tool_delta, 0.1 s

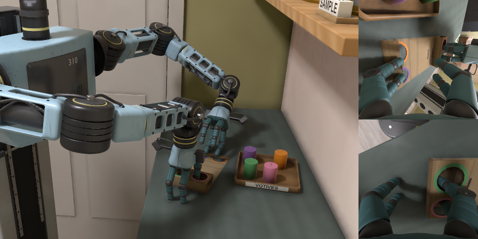R 30 578 905, 1 100 2, 39 -2 92, 70, tips 18 -43 131, 19 43 131, -19 43 131, -19 -44 131. L 113 550 1097, -30 65 -70, -25 -76 -60, 57, tips 19 38 131, 19 -35 130, -19 -35 131, -19 39 131. Base. Camera 593, 1 39 92, 100 -3 0

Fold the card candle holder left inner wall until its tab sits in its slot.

R500499509501500500497t499501500i500497500m500499500r500502500 L501499503499500500504t500500500i500495501m500495501r500501501 B500500500
